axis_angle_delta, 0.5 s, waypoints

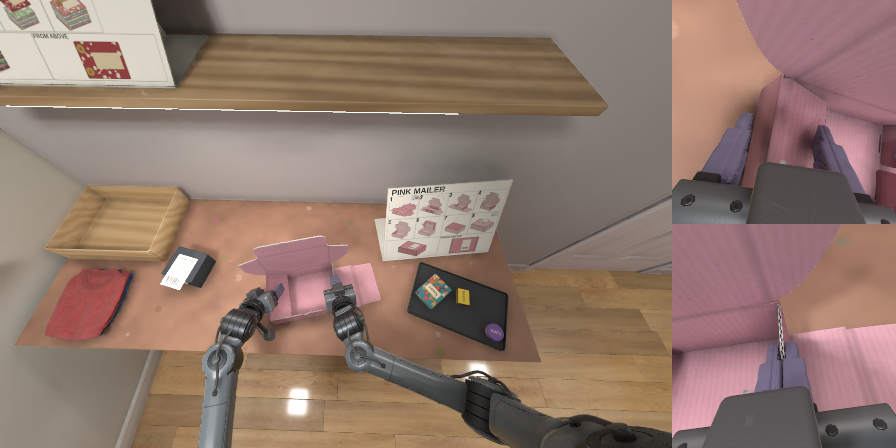R 463 -78 51, 82 -2 -57, -4 -100 -1, 6. L 476 139 66, 55 -28 -78, -5 -95 31, 62. Base. Camera 224 -18 878, 48 -13 -87, -27 -96 0

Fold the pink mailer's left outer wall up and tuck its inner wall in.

right position: -0.1 -0.1 -1.1; rotation: -0.95 0.18 0.27 0.8; gripper: 0.0
left position: -0.4 0.5 -2.1; rotation: 1.00 0.09 -0.01 6.3; gripper: 2.2
